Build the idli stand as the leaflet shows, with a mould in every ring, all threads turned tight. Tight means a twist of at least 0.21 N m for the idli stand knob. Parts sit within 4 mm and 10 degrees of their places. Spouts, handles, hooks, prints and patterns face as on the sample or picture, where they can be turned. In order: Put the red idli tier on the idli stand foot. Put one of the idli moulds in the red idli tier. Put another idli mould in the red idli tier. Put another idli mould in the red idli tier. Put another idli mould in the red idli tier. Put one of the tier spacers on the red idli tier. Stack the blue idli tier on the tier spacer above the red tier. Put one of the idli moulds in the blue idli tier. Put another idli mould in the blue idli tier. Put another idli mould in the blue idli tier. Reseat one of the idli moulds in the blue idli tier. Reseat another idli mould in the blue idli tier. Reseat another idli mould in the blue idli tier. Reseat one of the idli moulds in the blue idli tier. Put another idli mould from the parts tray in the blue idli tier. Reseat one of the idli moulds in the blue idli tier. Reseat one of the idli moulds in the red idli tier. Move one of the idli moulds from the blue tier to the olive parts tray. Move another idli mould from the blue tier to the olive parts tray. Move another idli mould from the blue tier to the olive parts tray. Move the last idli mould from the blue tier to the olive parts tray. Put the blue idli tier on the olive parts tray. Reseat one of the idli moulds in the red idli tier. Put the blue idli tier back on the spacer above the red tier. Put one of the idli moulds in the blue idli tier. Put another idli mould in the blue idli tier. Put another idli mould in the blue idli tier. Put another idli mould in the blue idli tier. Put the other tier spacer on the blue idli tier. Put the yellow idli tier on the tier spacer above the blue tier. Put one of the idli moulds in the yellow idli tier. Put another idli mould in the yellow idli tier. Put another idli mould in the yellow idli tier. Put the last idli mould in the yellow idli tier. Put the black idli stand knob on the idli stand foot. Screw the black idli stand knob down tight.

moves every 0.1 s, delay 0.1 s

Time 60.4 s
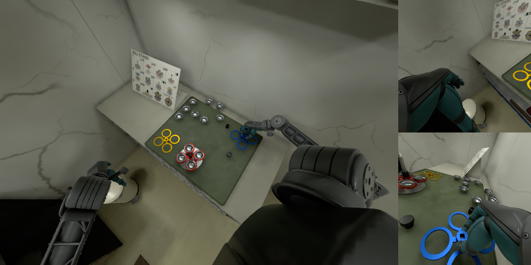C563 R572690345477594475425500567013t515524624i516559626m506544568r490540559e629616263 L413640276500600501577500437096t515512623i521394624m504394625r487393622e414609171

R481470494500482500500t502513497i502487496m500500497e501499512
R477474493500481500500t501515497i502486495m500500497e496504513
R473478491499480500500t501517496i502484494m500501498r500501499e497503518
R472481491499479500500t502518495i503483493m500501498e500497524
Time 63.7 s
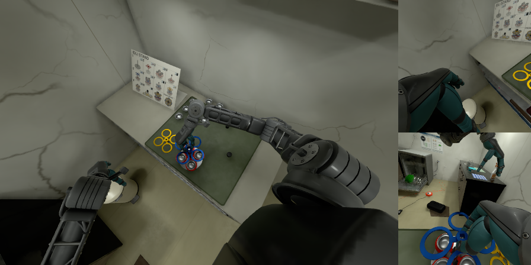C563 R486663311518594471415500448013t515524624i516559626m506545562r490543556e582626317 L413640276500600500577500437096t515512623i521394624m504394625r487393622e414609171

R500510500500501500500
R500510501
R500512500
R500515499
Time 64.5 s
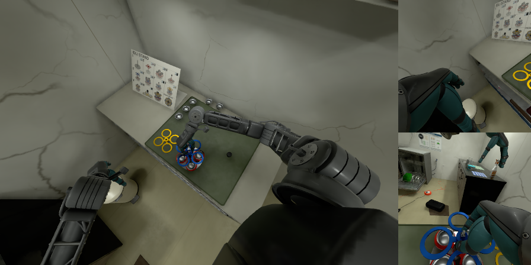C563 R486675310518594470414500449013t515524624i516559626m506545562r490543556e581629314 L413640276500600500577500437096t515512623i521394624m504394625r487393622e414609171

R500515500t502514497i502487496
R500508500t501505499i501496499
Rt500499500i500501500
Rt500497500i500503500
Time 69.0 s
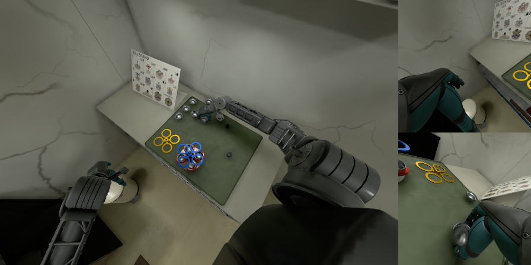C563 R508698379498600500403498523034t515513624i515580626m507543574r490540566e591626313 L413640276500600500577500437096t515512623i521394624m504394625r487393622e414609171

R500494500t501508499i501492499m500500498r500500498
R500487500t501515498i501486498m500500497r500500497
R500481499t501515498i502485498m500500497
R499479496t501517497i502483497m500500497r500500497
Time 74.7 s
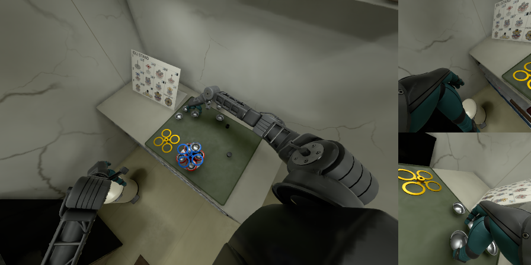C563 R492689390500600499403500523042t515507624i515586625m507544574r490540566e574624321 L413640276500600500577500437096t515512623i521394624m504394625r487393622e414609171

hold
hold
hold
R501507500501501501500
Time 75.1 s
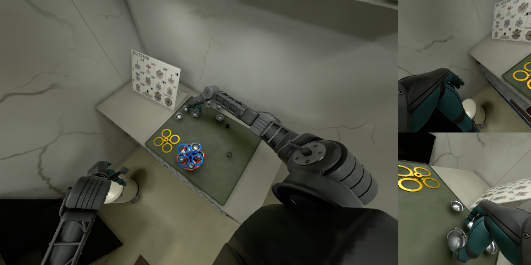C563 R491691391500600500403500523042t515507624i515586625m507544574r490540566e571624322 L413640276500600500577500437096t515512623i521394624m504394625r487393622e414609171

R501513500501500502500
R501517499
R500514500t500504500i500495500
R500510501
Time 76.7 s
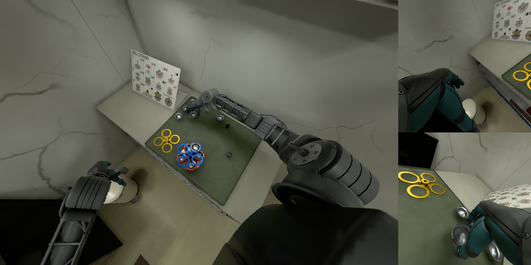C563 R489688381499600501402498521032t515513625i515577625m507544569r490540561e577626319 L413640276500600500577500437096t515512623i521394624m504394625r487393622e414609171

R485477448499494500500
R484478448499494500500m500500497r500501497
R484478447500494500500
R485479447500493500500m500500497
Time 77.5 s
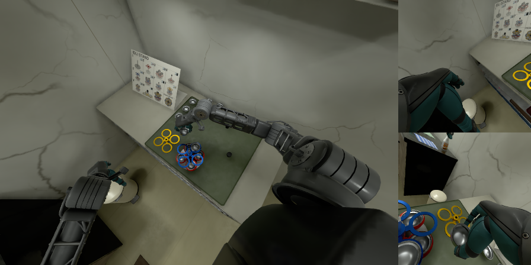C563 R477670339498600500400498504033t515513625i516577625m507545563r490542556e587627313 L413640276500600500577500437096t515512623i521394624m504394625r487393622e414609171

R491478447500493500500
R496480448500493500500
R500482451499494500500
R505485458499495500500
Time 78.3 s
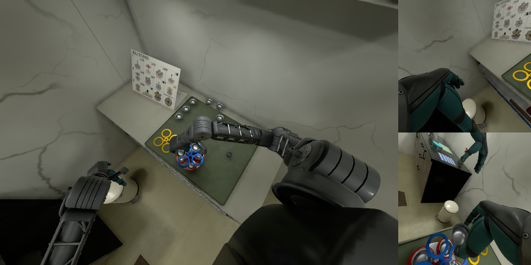C563 R477659305498600500401498489033t515513625i516577625m507545563r490543555e589630308 L413640276500600500577500437096t515512623i521394624m504394625r487393622e414609171

R504528487500497500500
R503534491500497500500
R502534496
R501523499500499500500
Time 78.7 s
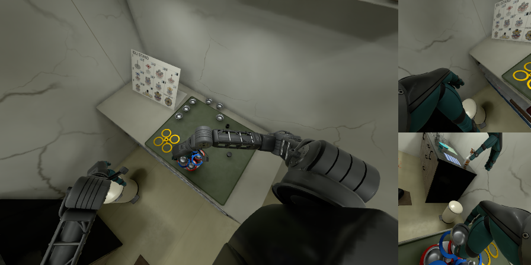C563 R479670300498600500401498485033t515513625i516577625m507545563r490543555e592632305 L413640276500600500577500437096t515512623i521394624m504394625r487393622e414609171

hold
R500501500
hold
hold
R500508501t502517497
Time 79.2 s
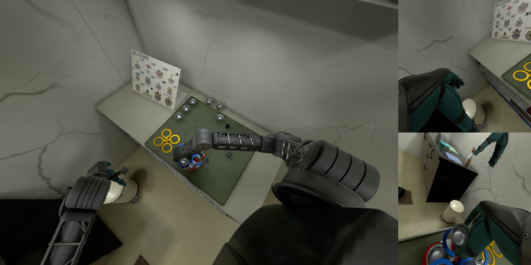C563 R479674300498600500401498485033t515513625i516577625m507545563r490543555e593632303 L413640276500600500577500437096t515512623i521394624m504394625r487393622e414609171

R500517501
R500520501
R500515500
R501509500
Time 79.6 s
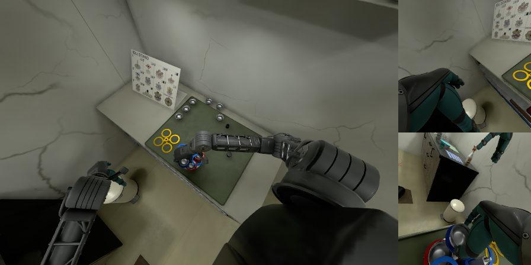C563 R479680300498600499401498485033t515514624i516577625m507545563r490543555e593633302 L413640276500600500577500437096t515512623i521394624m504394625r487393622e414609171

R502505499t501513499i500488499
Rt500504500i500496500
R500500500t500499500i500501500
R499499500t500497500i501503500
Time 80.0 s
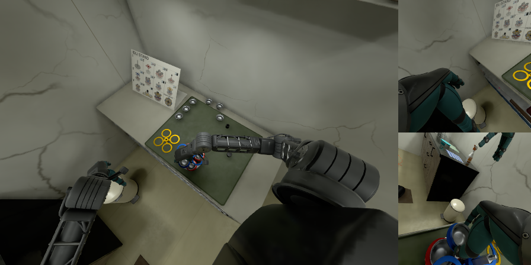C563 R479682300498600500401498485034t515513624i515578626m507545563r490543555e593633302 L413640276500600500577500437096t515512623i521394624m504394625r487393622e414609171

Rt500495500i500504500
Rt500495500i500506500m500499505r500498505
Rt500496500i500504500m500498507r500497506
Rt500499500m500498508r500498508
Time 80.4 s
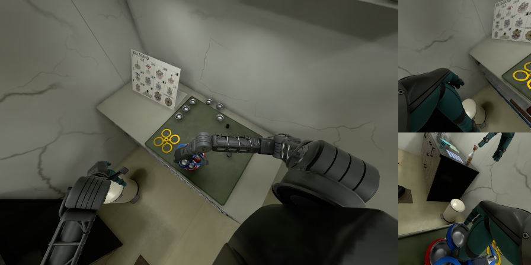C563 R479682300498600500401498485041t515508624i515584626m507544566r490541558e593633302 L413640276500600500577500437096t515512623i521394624m504394625r487393622e414609171

R500496501t500499500i500502500m500500506
R499489501500501500500m500501504r500500504
R493485505500503500500i500501500
R485487510500505500500
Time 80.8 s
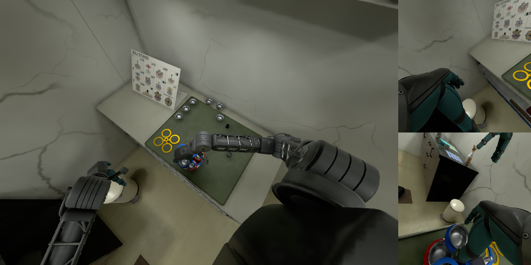C563 R479679300498600500401498486043t515507624i515586626m507543573r490540565e593633302 L413640276500600500577500437096t515512623i521394624m504394625r487393622e414609171

R475492516500507500500t500501500m500500501
R468497521500509499500
R466500525500510499500
R470502527500510500500
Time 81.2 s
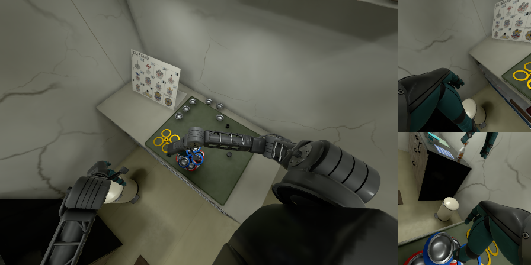C563 R468676307499600500400499496043t515507624i515586626m507544574r490540566e584636303 L413640276500600500577500437096t515512623i521394624m504394625r487393622e414609171

R478503529500510500500
R484504532500510500500
R487503536501510500500
R491504540501511500500
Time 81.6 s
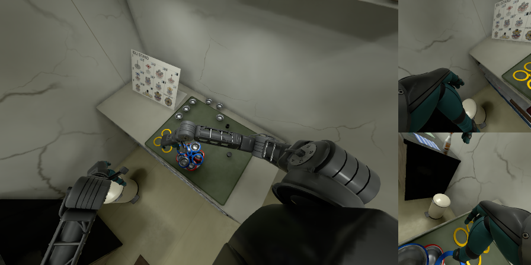C563 R459678319499600499401499510043t515507624i515586626m507544574r490540566e573638304 L413640276500600500577500437096t515512623i521394624m504394625r487393622e414609171

R496504545500512500500
R501505550500514500500
R504505555500514500500
R505506557500514499500
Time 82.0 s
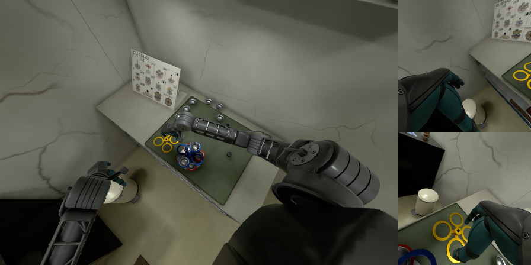C563 R458679338499600500404499527043t515507624i515586626m507544574r490540566e568637306 L413640276500600501577500437096t515512623i521394624m504394625r487393622e414609171

R506505559501512499500
R506505558501509500500
R507506558501505500500
R507508558500502500500
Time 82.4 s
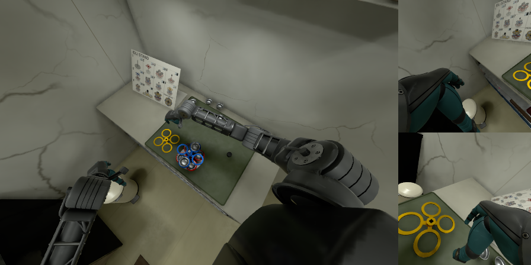C563 R460682361500600500409500541043t515507624i515586626m507544574r490540566e564634311 L413640276500600501577500437096t515512623i521394624m504394625r487393622e414609171

R506509554
R505511547
R503514535
R502517524
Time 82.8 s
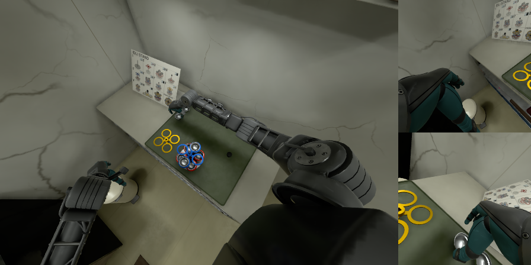C563 R463686382500600499409501542043t515507624i515586626m507544574r490540566e556628318 L413640276500600501577500437096t515512623i521394624m504394625r487393622e414609171

R502515513
R501509505
hold
hold
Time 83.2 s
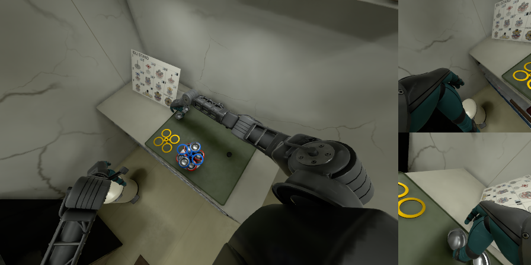C563 R463691387500600500409500542043t515507624i515586626m507544574r490540566e551625320 L413640276500600500577500437096t515512623i521394624m504394625r487393622e414609171

R500500500
R501501500
R501507501501500501500
R501513502501500502500
R501517501
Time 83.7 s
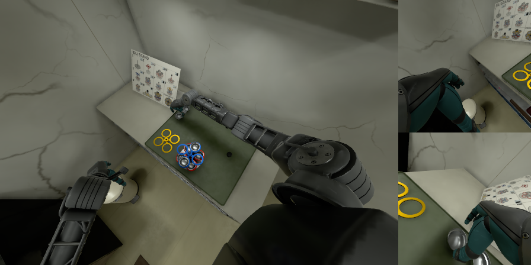C563 R463691387500600500409500542043t515507624i515586626m507544574r490540566e551625319 L413640276500600500577500437096t515512623i521394624m504394625r487393622e414609171

R500515501t500505500i500496500
R500510500
R500506500i500496500
R500503500t500504500i500495500
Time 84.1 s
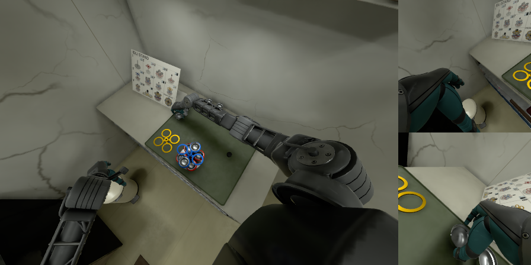C563 R463697387498600501409498542038t515511624i515583626m507544574r490540566e548626319 L413640276500600500577500437096t515512623i521394624m504394625r487393622e414609171

hold
Rt500503500i500495500
R500499500t500502500i500497500
R500493500t501508499i501492499m500500498r500500499
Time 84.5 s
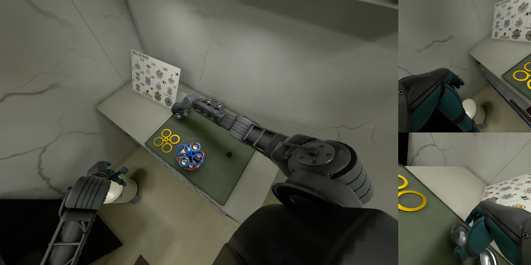C563 R463698387498600501409498542034t515513624i515580626m507544574r490540566e548626318 L413640276500600500577500437096t515512623i521394624m504394625r487393622e414609171

R500487499t501515498i501486498m500500497r500500497
R501482495500498500500t501516498i501485498m500500497
R503481488500495500500t501517498i501483497m500500497r500500497
R504480480500492500500m500500497r500500497
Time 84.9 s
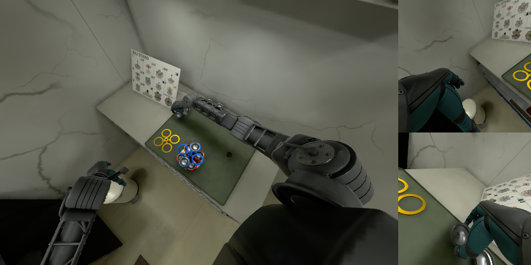C563 R463694387499600501409498541032t515514624i515578625m507544572r490540563e551626319 L413640276500600501577500437096t515512623i521394624m504394625r487393622e414609171

R505481472500489500500m500500497
R506483464500485500500m500500497r500500497
R507485458499483500500
R508487455499481500500m500500497r500501497
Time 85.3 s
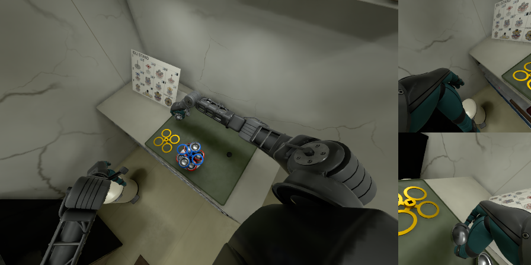C563 R465686376498600501404498527032t515514624i515578625m507544568r490540560e561628318 L413640276500600500577500437096t515512623i521394624m504394625r487393622e414609171

R508489454499480500500
R508490454500479500500t500517497m500500497
R507490455500479500500m500501498r500501499
R507490456499479500500
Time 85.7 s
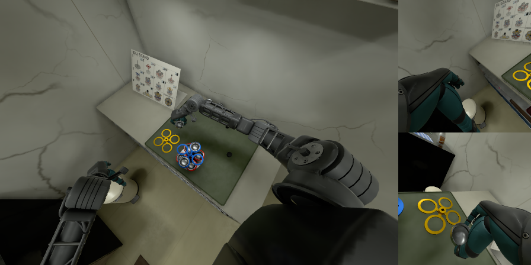C563 R468681358498600501400498500032t515514624i515578625m507544565r490541557e571629316 L413640276500600500577500437096t515512623i521394624m504394625r487393622e414609171

R507490456499480500500
R508490454499480500500m500501499r499501499
R508490452499480500500
R508490452500481500500e509501495
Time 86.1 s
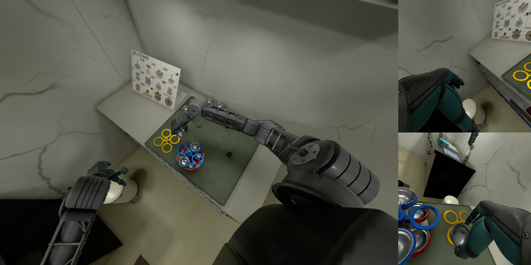C563 R472677339498600500404498472032t515514624i515578625m507545563r490542556e577629315 L413640276500600500577500437096t515512623i521394624m504394625r487393622e414609171

R508492455500483500500
R506497463499488500500
R504501474499492499500
R502502487
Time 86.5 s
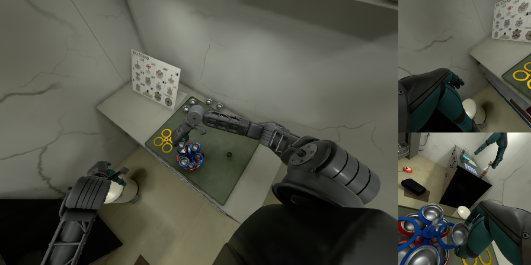C563 R475674322498600500413498451032t515514624i515578625m507546563r489543556e581629313 L413640276500600500577500437096t515512623i521394624m504394625r487393622e414609171

R500501495500498500500
hold
hold
R501508500
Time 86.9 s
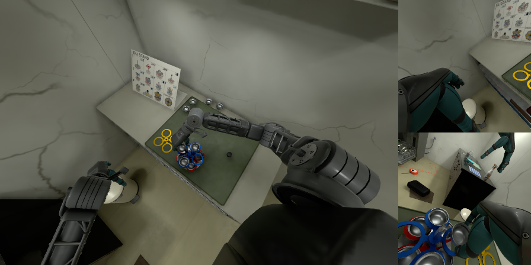C563 R475675318499600499415498448032t515514624i515578625m507546563r489543556e581630313 L413640276500600500577500437096t515512623i521394624m504394625r487393622e414609171

R501517501
R502520500
R501515500t500513499i501487499
R500508500t500504500i501496500
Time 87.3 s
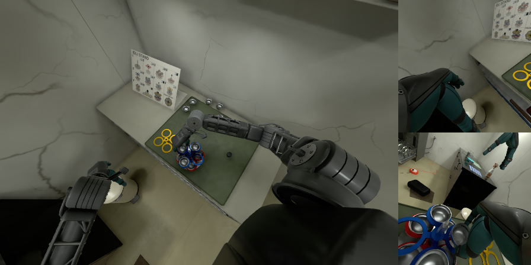C563 R476680318499600499415498448032t515514624i515578625m507546563r489543556e581630312 L413640276500600500577500437096t515512623i521394624m504394625r487393622e414609171

R500504501t500499500i500501500
Rt500497500i500503500
Rt500495500i500505500
Rt500495500i500505500m500499505r500498504
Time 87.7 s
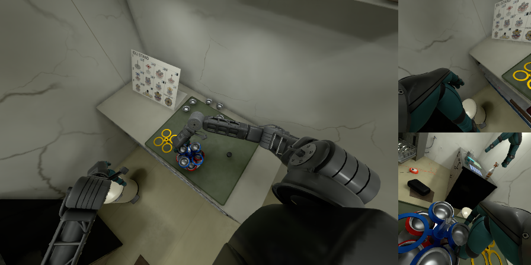C563 R476682318499600499415498448035t514513624i515580626m507546563r489543556e581631311 L413640276500600500577500437096t515512623i521394624m504394625r487393622e414609171

Rm500499506r501497506
Rt501498500m500500506r501498508
Rt501500500m500500506
Rm500499505r500500504
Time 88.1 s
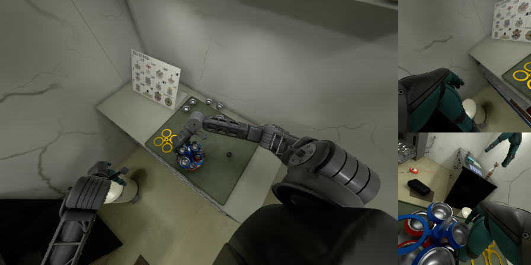C563 R476682318499600499415498448042t514508624i515585626m507545568r490540562e581631311 L413640276500600500577500437096t515512623i521394624m504394625r487393622e414609171

Rm500499504
hold
Rt500499500i500501500r500500501
R500495500
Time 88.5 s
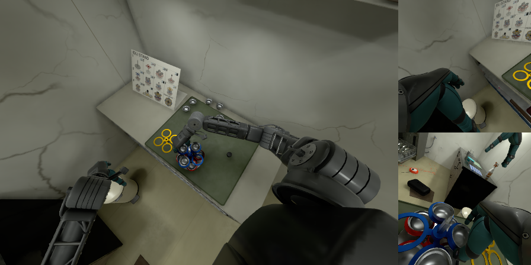C563 R476682318499600499415498448041t515508624i515585626m507544574r490540565e581631311 L413640276500600500577500437096t515512623i521394624m504394625r487393622e414609171

R500488500
R503483504500501500500
R508484509500503500500
R515488516500506500500
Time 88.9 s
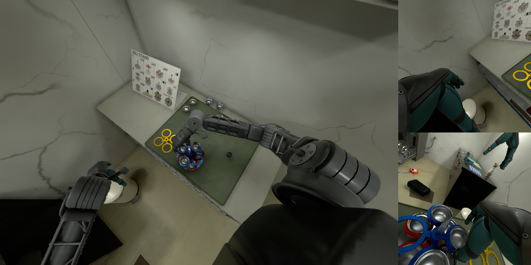C563 R476678319498600499415498448042t515508624i515586626m507544574r490540566e582630312 L413640276500600500577500437096t515512623i521394624m504394625r487393622e414609171

R520493521500509500500
R526499528500512500500
R531503533499515499500
R534506535500518499500
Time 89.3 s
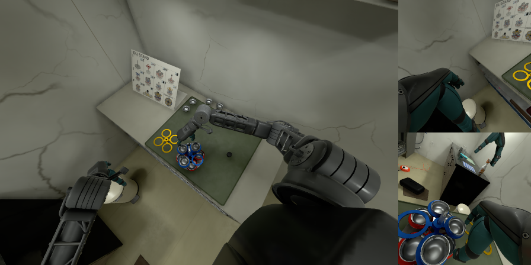C563 R483675327498600500409498458042t515508624i515586626m507544574r490540566e590626313 L413640276500600501577500437096t515512623i521394624m504394625r487393622e414609171

R534507535500519500500e528491492
R533508534500519500500
R532509534500519500500
R531508533501519499500
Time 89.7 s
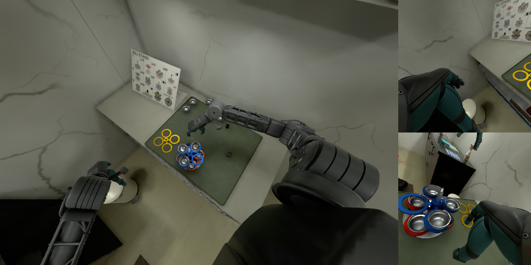C563 R497678341499600499402498482042t515508624i515586626m507544574r490540566e601622311 L413640276500600500577500437096t515512623i521394624m504394625r487393622e414609171

R530509532500519499500
R530508531500519499500
R530508532500519500500
R531508533501519500500
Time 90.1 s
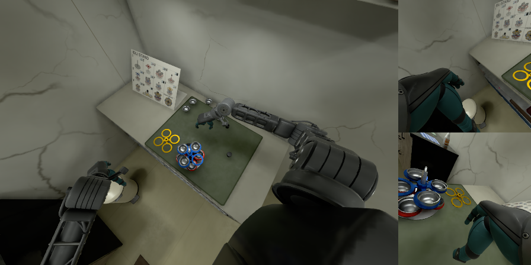C563 R509681354499600499400499509042t515508624i515586626m507544574r490540566e608619307 L413640276500600501577500437096t515512623i521394624m504394625r487393622e414609171

R531509533500519499500
R532509534500519499500
R533509536500519499500
R534510536501518500500
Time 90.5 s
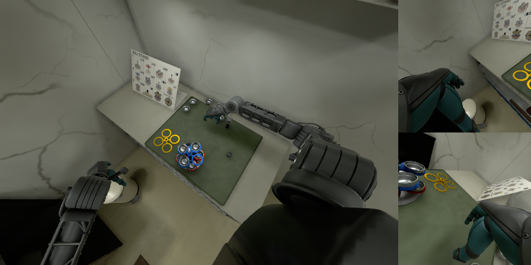C563 R521684367500600499406500535042t515508624i515586626m507544574r490540566e612619304 L413640276500600501577500437096t515512623i521394624m504394625r487393622e414609171

R533511534501516500500
R527512527500513499500
R520512521500509499500
R511509512501505500500
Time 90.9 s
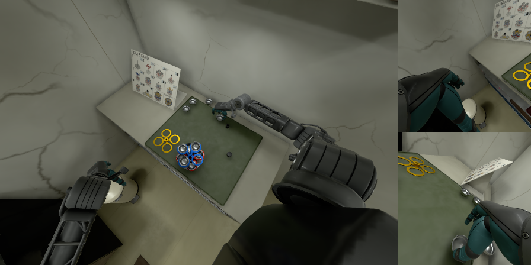C563 R534689381500600499416500555042t515508624i515586626m507544574r490540566e612620303 L413640276500600501577500437096t515512623i521394624m504394625r487393622e414609171

R504504505501502500500
hold
hold
hold
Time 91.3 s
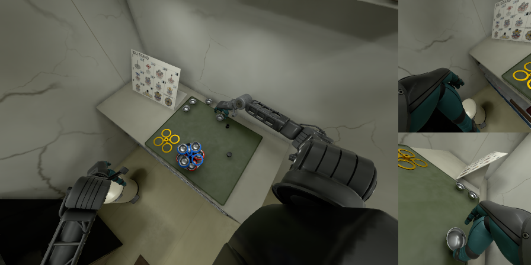C563 R537691384500600500419500559042t515508624i515586626m507544574r490540566e611620303 L413640276500600500577500437096t515512623i521394624m504394625r487393622e414609171

R494498491
R488496482499499500500
R481493471499497501500e503505488
R476491465499495501500
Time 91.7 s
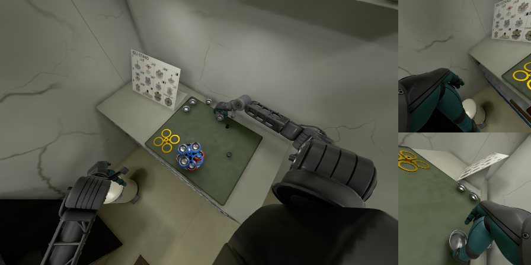C563 R535690381500600500419500558042t515508624i515586626m507544574r490540566e612621302 L413640276500600500577500437096t515512623i521394624m504394625r487393622e414609171

R472490460498493501500
R470489458498492502500
R470488457498491502500
R470488456497490502500
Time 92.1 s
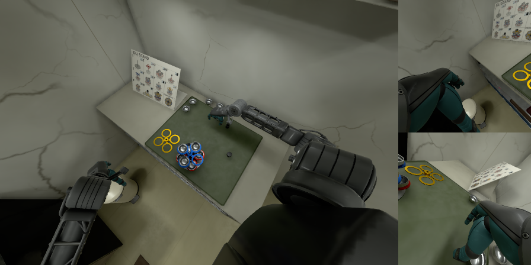C563 R524686366498600498414500551042t515508624i515586626m507544574r490540566e613622297 L413640276500600500577500437096t515512623i521394624m504394625r487393622e414609171

R470489457497490502500
R470489457497490502500
R469489456497490503500
R469488456497490503500
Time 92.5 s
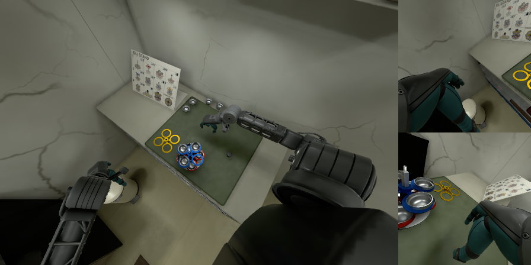C563 R512681348496600494408499539042t515508624i515586626m507544574r490540566e613624296 L413640276500600500577500437096t515512623i521394624m504394625r487393622e414609171

R470488457498491502500
R471489459498492501500
R474490464498494501500
R479492470498495502500
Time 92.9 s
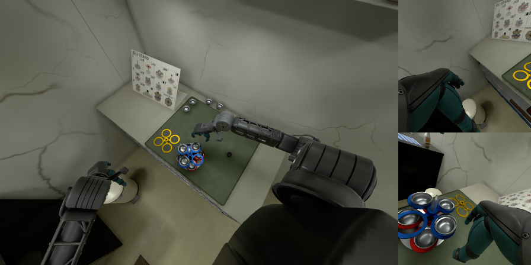C563 R500677330495599491404497527042t515508624i515586625m507544574r490540566e609626296 L413640276500600500577500437096t515512623i521394624m504394625r487393622e414609171

R488495482
hold
hold
hold
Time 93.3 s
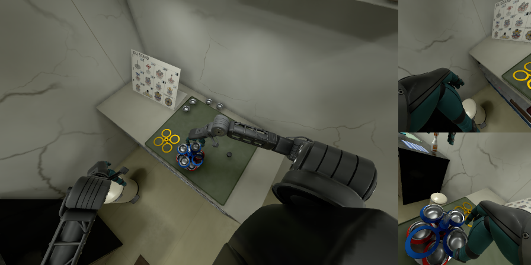C563 R495674322494599489403496523042t515508624i515586626m507544574r490540566e607629295 L413640276500600500577500437096t515512623i521394624m504394625r487393622e414609171

R500500500
R500504500
R500510500e498504495
R500515500
